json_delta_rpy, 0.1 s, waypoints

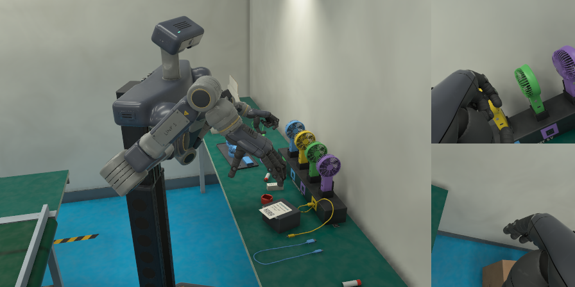R 386 -479 559, 0 0 -100, 100 0 0, 96, tips 15 -12 123, 21 106 124, 4 106 125, -13 107 122, -28 104 102. L 352 348 305, 44 -16 -88, -86 -34 -37, 17, tips 17 -25 106, 17 -70 108, 6 -44 74, -10 -40 66, -22 -39 59. Base. Camera 485 -1328 1051, -20 88 -43, 98 21 -4

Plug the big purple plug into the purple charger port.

{"right": {"position": {"x": -0.7, "y": 0.8, "z": 0.4}, "rotation": {"roll": -0.1, "pitch": -0.1, "yaw": 0.0}}, "left": {"position": {"x": -0.6, "y": 0.6, "z": -0.1}, "rotation": {"roll": 0.0, "pitch": -0.1, "yaw": 0.0}, "grip": 0.19, "thumb": {"thumb_x": -1.2, "thumb_y": 1.0, "thumb_z": 1.0}, "index": {"index_x": -0.1, "index_y": -0.4, "index_z": 0.1}, "middle": {"middle_x": 0.0, "middle_y": 0.1, "middle_z": -0.8}, "ring": {"ring_x": -0.1, "ring_y": 0.1, "ring_z": -0.7}, "little": {"little_x": 0.2, "little_y": 0.0, "little_z": 0.0}}, "base": {"forward": -25.8, "left": 100.3, "turn_left": 4.4}}
